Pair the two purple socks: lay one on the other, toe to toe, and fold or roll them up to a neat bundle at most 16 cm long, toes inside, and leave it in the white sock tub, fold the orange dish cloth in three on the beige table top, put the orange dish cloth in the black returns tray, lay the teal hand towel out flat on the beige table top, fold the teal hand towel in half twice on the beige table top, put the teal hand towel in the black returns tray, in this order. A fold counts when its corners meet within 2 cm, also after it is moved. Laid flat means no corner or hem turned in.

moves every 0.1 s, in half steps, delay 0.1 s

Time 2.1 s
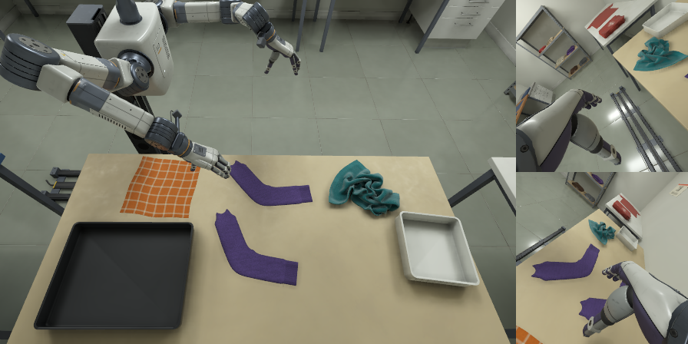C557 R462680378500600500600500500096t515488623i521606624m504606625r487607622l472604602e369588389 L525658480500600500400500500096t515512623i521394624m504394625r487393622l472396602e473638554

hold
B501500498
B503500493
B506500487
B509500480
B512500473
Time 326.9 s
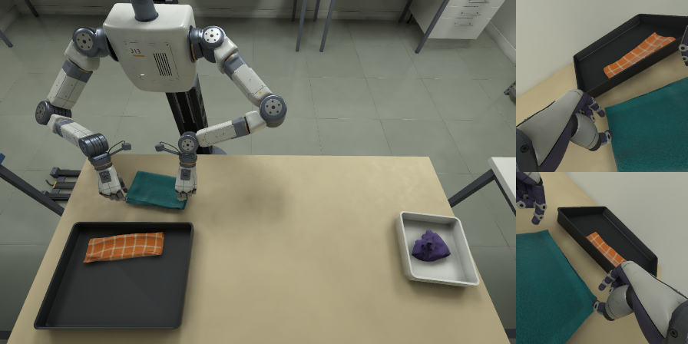C557 R372724376507600501524499403010t515529624i515565625m507543574r490540566l479539560e296690447 L428725378483598500500500600017t515476624i515431625m506457574r490460566l479461560e515662429

R505508509496538499500t500501500i500499500
R503512508496536501500t499500500
R503520508498534501500
R502528506498522501500
R501538504500510500500
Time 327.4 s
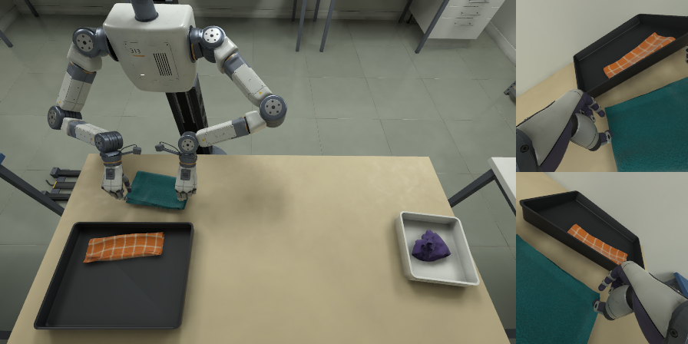C557 R373727377507600495491496401009t515529624i515564625m507543574r490540566l479539560e303697449 L428725378483598500500500600017t515476624i515431625m506457574r490460566l479461560e515662428

R500538500
R500532500
R500520500
Rt501500500
hold
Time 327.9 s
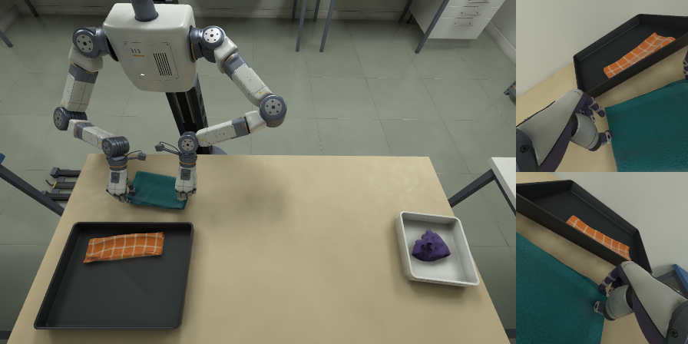C557 R374735378507600495486495401009t514529624i515564625m507543574r490540566l479539560e304699451 L428725378483598500500500600017t515476624i515431625m506457574r490460566l479461560e515662428

hold
R499508498508500499500t501503499i500496499
R499508498515500499500t501509498i501491498m500500498r500500498l500500498
R500508500515500499500t502514496i502485495m500500497r500500497
R501506502512500498500t502517495i503484494m500500497l500500497
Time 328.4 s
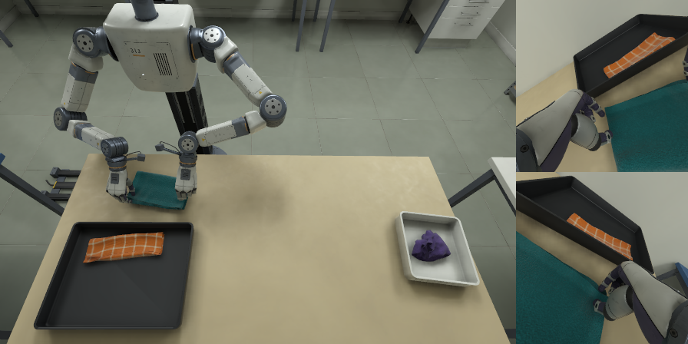C557 R374735378507600501486502401004t515533623i516560625m507543573r490540565l479539558e305699449 L428725378483598500500500600017t515476624i515431625m506457574r490460566l479461560e515662429

R499504504512500498500m500500497r500500497
R499504504515500499500m500500497r500500497l501501498
R500504500523500498500m500500497r500500497l501501498
R499502498530498496500t501512496m500500497r500500497l501501498
R499502498537498496500i501490497m500500497l500500498e513484466
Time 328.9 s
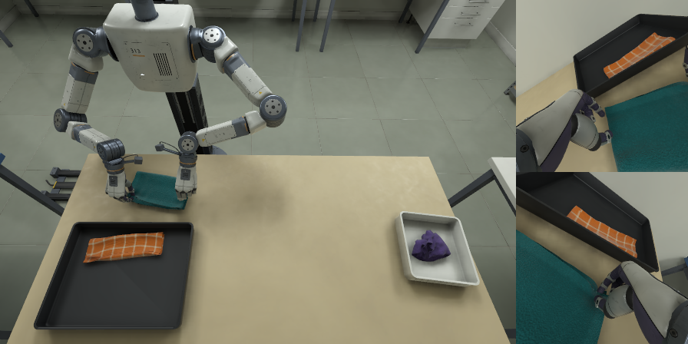C557 R374735379509599513486514402000t516538622i517555623m507544568r490540561l479540555e307698447 L428725378483598500500500600017t515476624i515431625m506457574r490460566l479461560e515662428

R499500498535500496500i501489497m500500497r500501497l500500498
R500498500522500497500m500500497l500500498
R500498500t502514495i502489496m500501498
R500490500t502515495i502489496r499501499l500501499
R500484500m500501499
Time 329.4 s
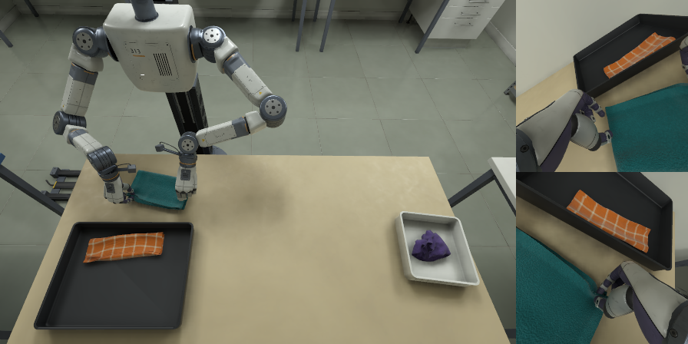C557 R374734379512593534487536407000t515537623i517553623m507544564r491541557l479540552e310696440 L428725378483598500500500600017t515476624i515431625m506457574r490460566l479461560e515662428

R500488500r499501499l500501499
Rt501516494i502488495r500502499
R500498500
hold
hold
hold
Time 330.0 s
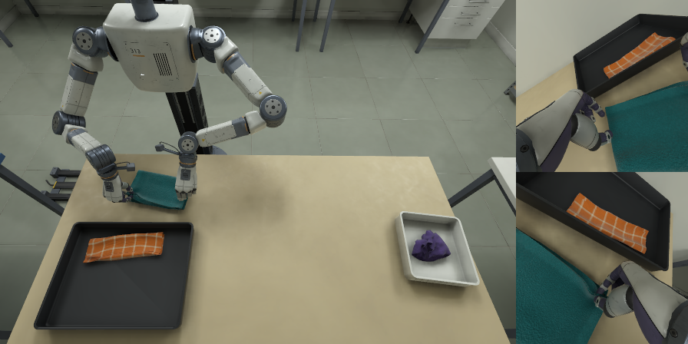C557 R374732379512593534487535407000t515537623i517553624m507545563r490543556l478542551e310695440 L428725378483598500500500600017t515476624i515431625m506457574r490460566l479461560e515662428

R500488500
R501478497
R499474492
R499480490
hold
R499498498
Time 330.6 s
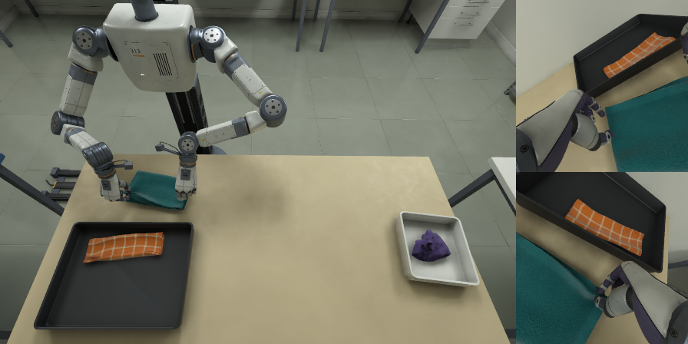C557 R373727378512593534487535407000t515537623i517553624m507545563r490543556l478542551e310694438 L428725378483598500500500600017t515476624i515431625m506457574r490460566l479461560e515662429

hold
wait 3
R500504506
R501508515
R500512519
R500512517
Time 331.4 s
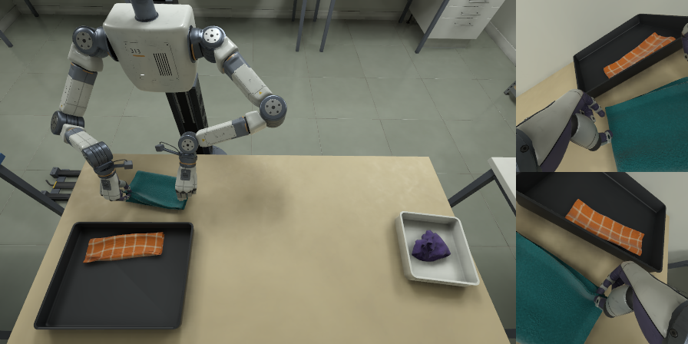C557 R373728379512593534487535407000t515537623i517553624m507545563r490543556l478542551e310694439 L428725378483598500500500600017t515476624i515431625m506457574r490460566l479461560e515662429

R501506508496500501500
R500502500490500501500
R499500498486500503500t501512496i501492497m499500502r500499502l500499501
R499500498486500503500t500502499i500501500m499500504r500499504l500499503
R499500498485500501500t500496501i499507502m500497508r500497507l501497506
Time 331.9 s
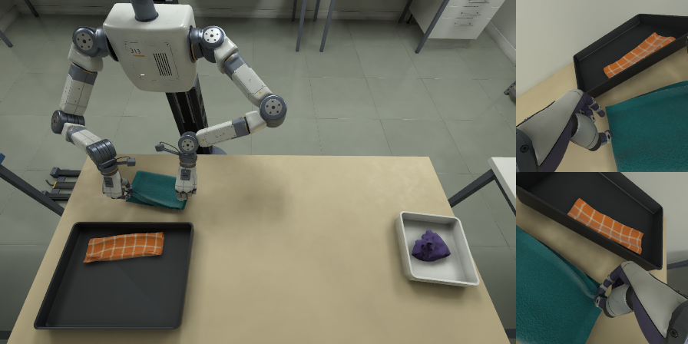C557 R373729381511595528487530405000t515537623i517553624m507545563r490543556l478541551e308695442 L428725378483598500500500600017t515476624i515431625m506457574r490460566l479461560e515662429

R501500497485500501500t500492501i499510502m500499508r500498508l501498507
R501500496486500503500t500491501i498510501m500500506r500499505
R499500496486500503500i499507500m500501503
R499500496486500503500t500497500m500500502r500500501
R499498496485500501500i500501500
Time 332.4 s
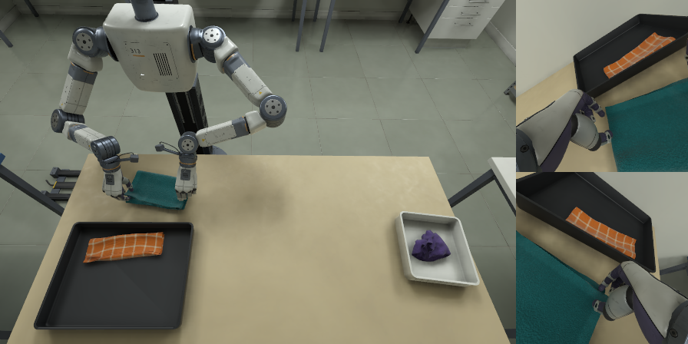C557 R373729379509598516487517402011t515529624i515565625m506544573r490540565l479539559e306696444 L428725378483598500500500600017t515476624i515431625m506457574r490460566l479461560e515662429

R497486497484500501500t500499500
R496472499482500502500
R494464500480500503500
R493468498482500502500
R496480499490500501500
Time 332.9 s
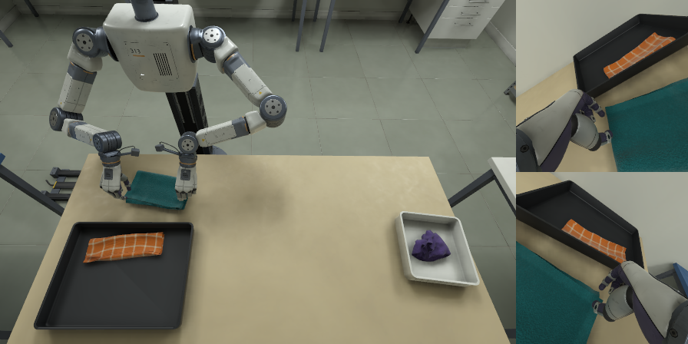C557 R372724378507600500486501401012t515528624i515566625m506543574r490540566l479539559e304696447 L428725378483598500500500600017t515476624i515431625m506457574r490460566l479461560e515662429

hold
hold
hold
R500500500500484500500
R498502501501468502500e467476503
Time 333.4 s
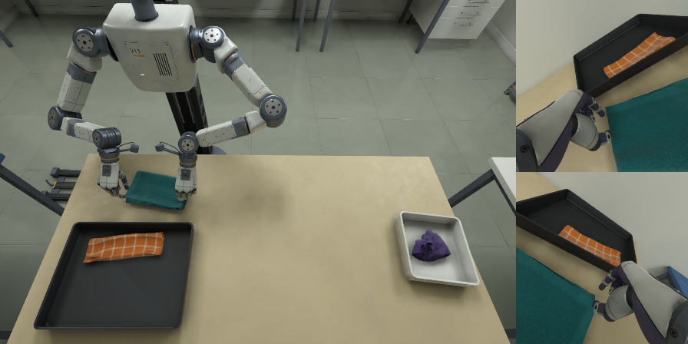C557 R372722378507600496488497401012t515527624i515566625m506543574r490540566l479539559e303696447 L428725378483598500500500600017t515476624i515431625m506457574r490460566l479461560e515662429

R494502502501460502500 L500500500
R494502502501460502500
R496500501501462502500
R498500501500462500500
R498502501500460500500
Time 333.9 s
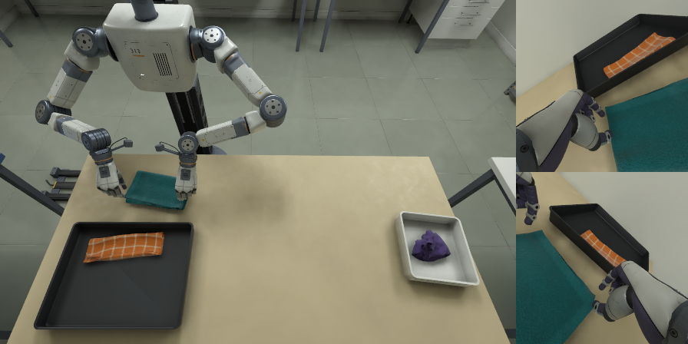C557 R371722378505600498522497403012t515527624i515566625m506543574r490540566l479539559e294689448 L428725378483598500500500600017t515476624i515431625m506457574r490460566l479461560e515662429

R497502503501460502500
R497502503501460502500
R496502501501462502500
R496502501501462502500
R497500503500460500500
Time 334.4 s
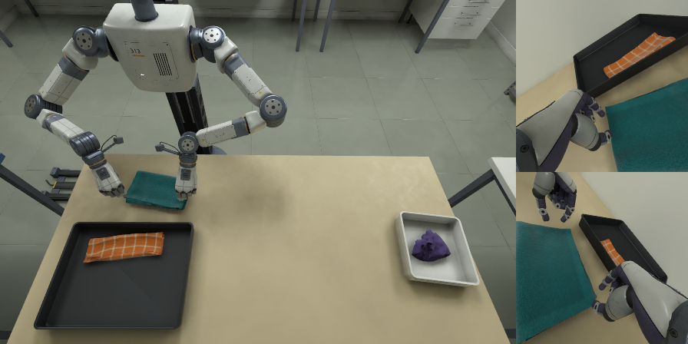C557 R370723379504600501555498417012t515527624i515566625m506543574r490540566l479539559e289683448 L429725378483598500500500600017t515476624i515431625m506457574r490460566l479461560e515662429

R497502503500462500500
R496502501499462503500
R497502503499460503500
R497502503499460503500
R498502501500460500500
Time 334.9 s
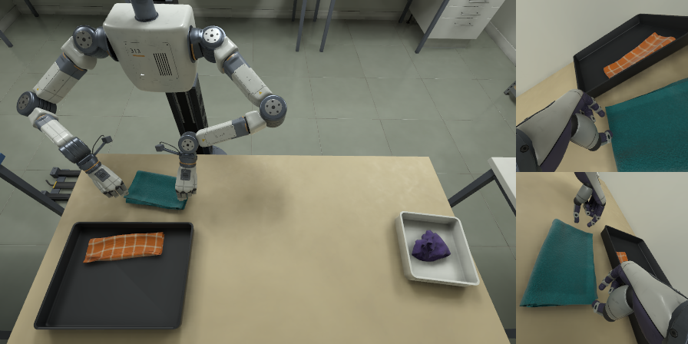C557 R369723380502600501581499442012t515527624i515566625m506543574r490540566l479539559e286678446 L429725378483598500500500600017t515476624i515431625m506457574r490460566l479461560e515662429

R498500501500460500500t500499500i500501500
R497502503499462503500
R497502503499462503500
R497502503498460501500
R496502501498462501500
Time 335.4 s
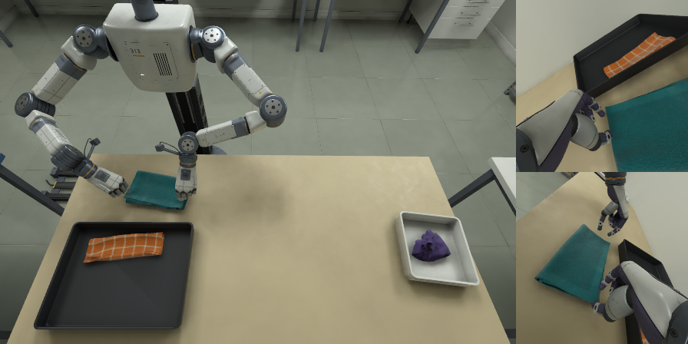C557 R368724380500600501596500474013t515527624i515567625m506543574r490540566l479539559e288676443 L429725378483598500500500600017t515476624i515431625m506457574r490460566l479461560e515662429

R498500501498476501500
hold
hold
hold
R496504501499500485500
R490508501498500469500t500501500i500499500
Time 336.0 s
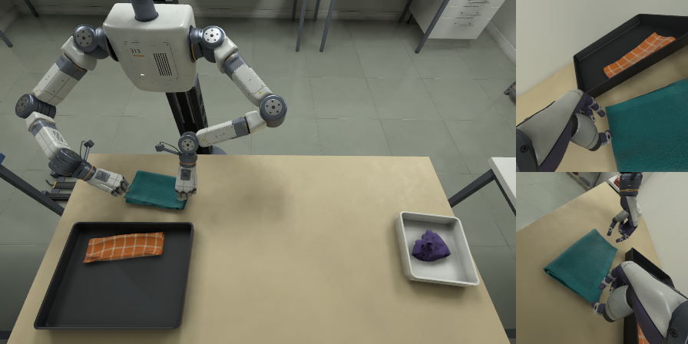C557 R368724380500600500599500488013t515527624i515567625m506543574r490540566l479539559e289676441 L429725378483598500500500600017t515476624i515431625m506457574r490460566l479461560e515662429

R485510501496502463500t501506499i501495499m500500499r500500499l500500499
R487508498495502461500t500501500i499500500m499500500r500500501l500500501
R489508500495502461500t500504499i500496499m500500499r499500500l500501500
R489510500495500461500t500499500i500501500m500500501r500500501l500500501e497526535
R489512500496500463500t500503499i500496499m500500499r500500499l500500499
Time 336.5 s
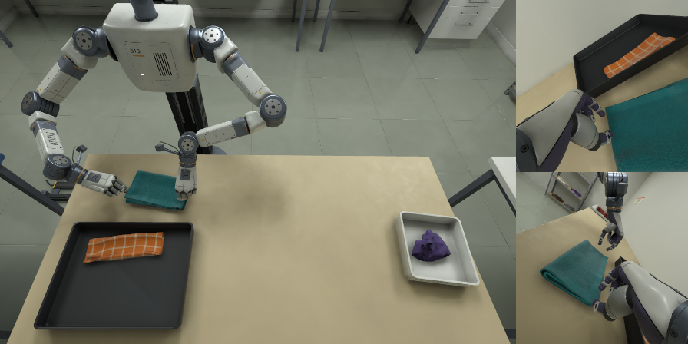C557 R366726380534594496593465488008t515530624i515564625m506543574r490540566l479539559e286683453 L428725378483598500500500600017t515476624i515431625m506457574r490460566l479461560e515662429

R489512498496502463500t500497501i500502501m500500501r500500501l501500500
R491518499494502466500t500502500i500498500m500500499r500500499
R494524500495500472500t501507498i501493498m500500497r500500497l500501498
R501528502499500484500t500499500i500501500m500500501r500500501l500500501
R504528501500500494500m500500502r500500501l500500501
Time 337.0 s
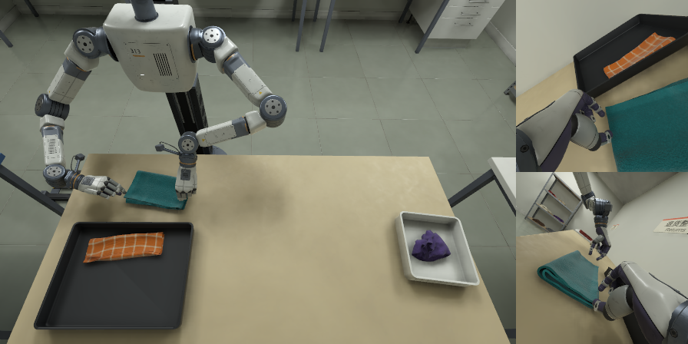C557 R365729380559581491580441489005t516532623i516561624m506543573r490540565l479539559e290691458 L428725378483598500500500600017t515476624i515431625m506457574r490460566l479461560e515662429

R504518499
hold
hold
Ri499500500
R500502500
R503506501
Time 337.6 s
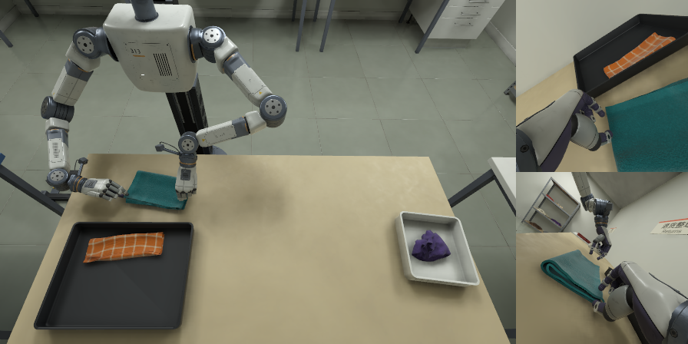C557 R366733380561579491578438489010t515529624i515565625m506543574r490540566l479539560e292693458 L429725378483598500500500600017t515476624i515431625m506457574r490460566l479461560e515662429

R504510501
R508508499
R510504499
R512500498
R512498498
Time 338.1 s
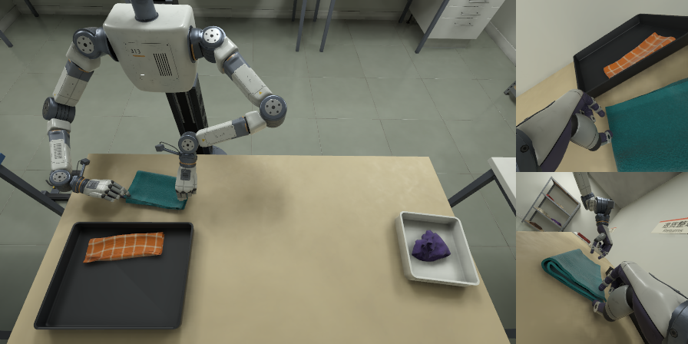C557 R367734380561579492578439489010t515529624i515565625m506543574r490540566l479539560e293694458 L429725378483598500500500600017t515476624i515431625m506457574r490460566l479461560e515663429

R508494499
R504488499
R504486499t501504499i501496499m500500499r500500499l500500499
R506488498t500502500i500499500m500501500r500500501l500499500
R510490499t500503500i500497500m500500499r500500499l501500500
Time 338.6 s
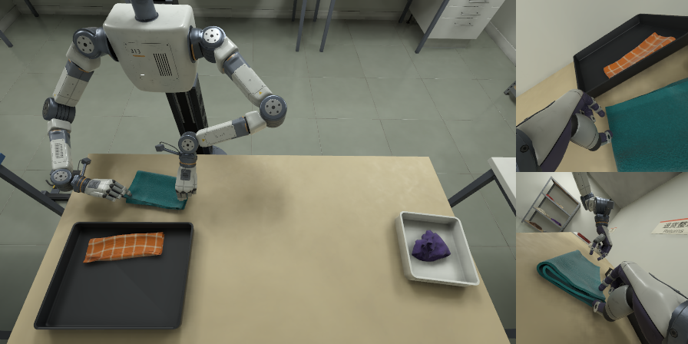C557 R369732380561579491578439489009t515529624i515564625m506543574r490540566l479539559e293694457 L428725378483598500500500600017t515476624i515431625m506457574r490460566l479461560e515663429

R513492500t500507498i501493498m500500497r500501498l500500498
Rt500498500i500501500m500500501r500500501l501500500
Rt500497501r500500501l500500501
Ri499504501m500500502
Rt500504499i500496499m500500499r500500499l500500499
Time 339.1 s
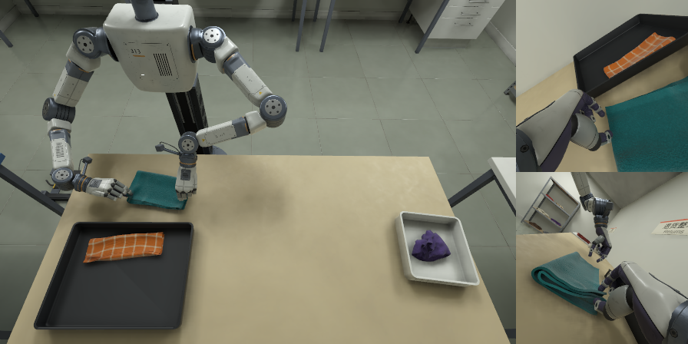C557 R371731380561579491578439489006t515531623i516562625m507544574r490540566l479539559e294694457 L429725378483598500500500600017t515476624i515431625m506457574r490460566l479461560e515663429

Rt500510498i501491498m500500497r500500497l500500497
Rt500499501i500501501m499500500r500500501l501500500
Rm500500501r500500501l500500501
Rt500494501r500500502
Rt500498500
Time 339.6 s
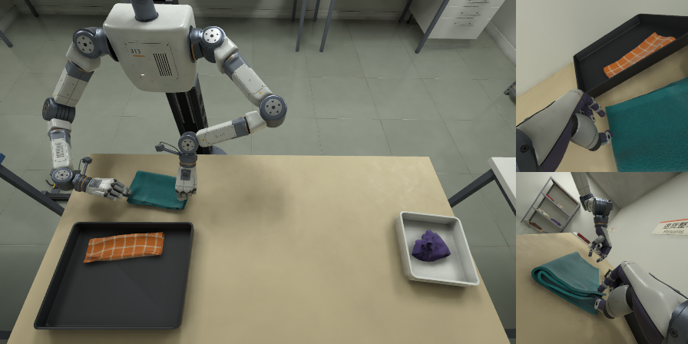C557 R371731380561579491578439489005t515532624i516561625m506544574r490540566l479539559e294694457 L429725378483598500500500600017t515476624i515431625m506457574r490460566l479461560e515663429

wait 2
R497500499
R494500500
R490498501
R490498501
R492500501
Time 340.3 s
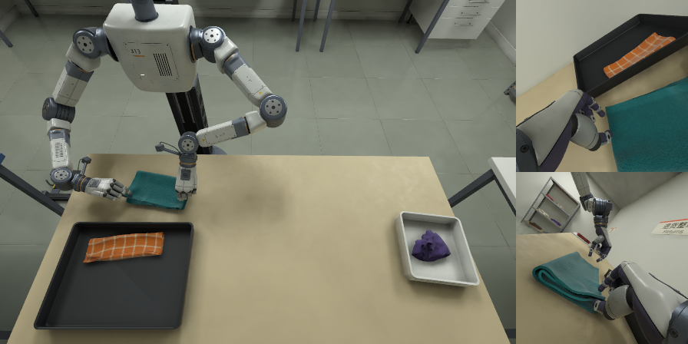C557 R370731380561579491578438489008t515530624i516563626m507544574r490540566l478539559e293694457 L429725378483598500500500600017t515476624i515431625m506457574r490460566l479461560e515663429

Re495494498
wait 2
R500500500
Rt500502500i500499500
R502498499
R506496500i500498500
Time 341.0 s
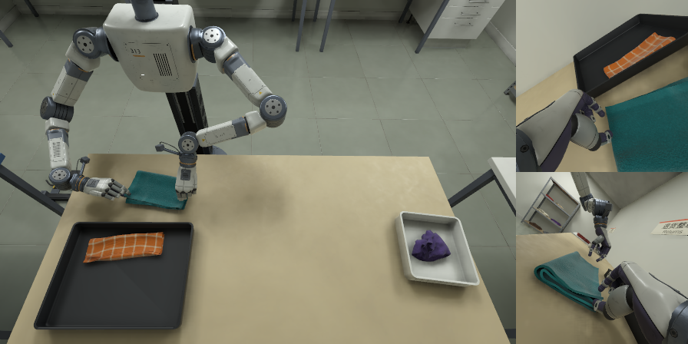C557 R369731380561579491578438489007t515531624i516562626m507544574r490540566l478539559e292693457 L429725378483598500500500600017t515476624i515431625m506457574r490460566l479461560e515663429

Rt500503499i500497499
R504500501t500507498i501492498m500500499r500500498l501500499
R502502499t500504500i501496500m499500500r499500500l501500500
R500504500i500498501r500500501
R496504501t500501501i500498501m500500501r500500501l500500501
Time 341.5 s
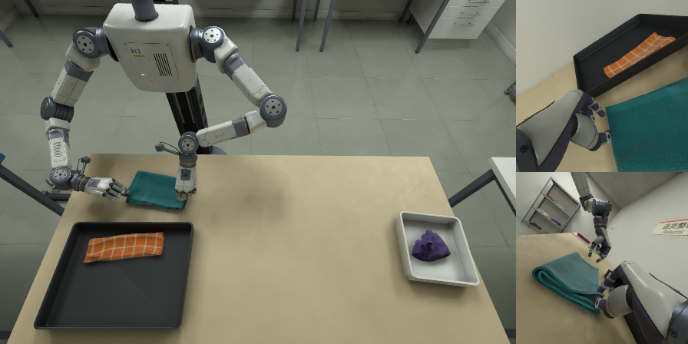C557 R370730380561579491578439489000t515537623i516556625m506544574r490540565l479539559e292693457 L429725378483598500500500600017t515476624i515431625m506457574r490460566l479461560e515662429

R496504501t500503500i500496500
R496502499t500504500i501494499
Rt500504500i501494499
Rt500505500
Rt500506500i501494499
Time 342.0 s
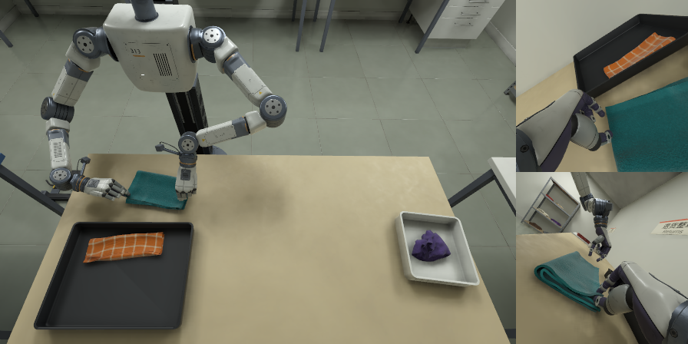C557 R369731380561579491578438489000t515537625i516554626m506544574r490540566l479539560e293693457 L429725378483598500500500600017t515476624i515431625m506457574r490460566l479461560e515663429

Rt500508499i501493498
Rt500508498
Rt501514495i502487496m500500497r500500497l500500498
R501498497t501518493i503482493l501500497
R502496493t501518493i503482493m500500497r500500497
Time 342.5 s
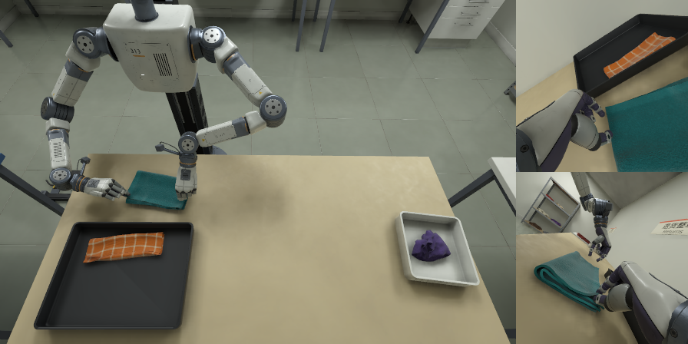C557 R369731380561579491578439489000t516539625i517553626m506544573r490540565l479539559e292693457 L429725378483598500500500600017t515476624i515431625m506457574r490460566l479461560e515663429

R501496491m500500497r500500497l501501497
R500496489m500500497r500500497
R502498487m500500497r500500497l500500498
R504500486m500500497r500500497l500500498
R503500490m500500497l500500498
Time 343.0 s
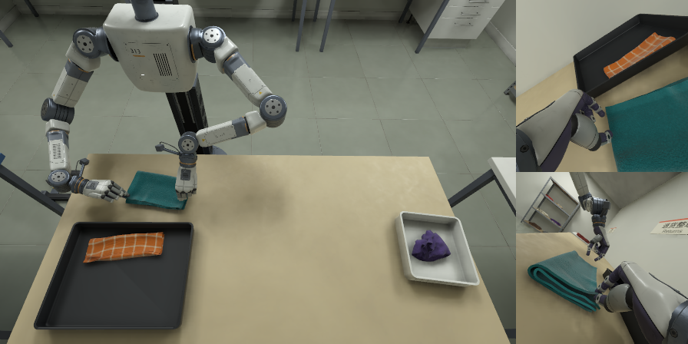C557 R369730377561579492578438489000t516540625i520553626m506544568r490540560l479540555e294693455 L429725378483598500500500600017t515476624i515431625m506457574r490460566l479461560e515662429

R501500496m500500497r500501497l500501498
Rm500500497l500501498
hold
Rm500501498r499501499l500501499
R501502497
R502504495
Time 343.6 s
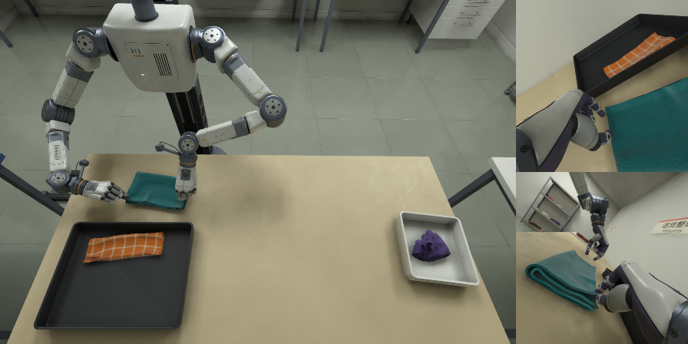C557 R370730376561579491578438489000t516541625i520553626m506544563r490541557l478541551e294693454 L428725378483598500500500600017t515476624i515431625m506457574r490460566l479461560e515662429

R502504495t501514495i500485494m500500501r500501500
R503500497t500509497i499491497m500499505r500500504l501498502
Rt499497499i497503499m500500506r500499508l500499505
R504496499i497505500m500499508r500499505l501498507
R504496499t501494499i496510499m500500507
